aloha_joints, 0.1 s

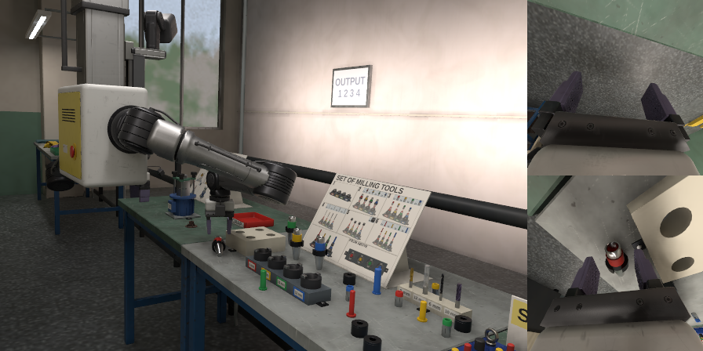R joints 67 31 -95 121 65 -86 28, 369 -77 70, 0 0 -100, 89 -45 0, 56. L joints -20 53 12 144 59 -110 38, 256 369 118, 0 0 -100, 0 -100 0, 94. Torso joints 351. Base. Camera -391 -1361 458, 59 80 -13, 81 -59 4
[-0.346, 0.931, 0.202, 2.510, 1.037, -1.924, 0.663, 1.00, 1.172, 0.545, -1.649, 2.115, 1.131, -1.508, 0.494, 0.60, 0.351, 0.000, 0.000, 0.000]

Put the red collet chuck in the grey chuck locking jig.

[-0.347, 0.931, 0.203, 2.511, 1.037, -1.924, 0.663, 1.00, 1.164, 0.548, -1.654, 2.116, 1.116, -1.497, 0.486, 0.60, 0.351, 0.000, 0.000, 0.000]
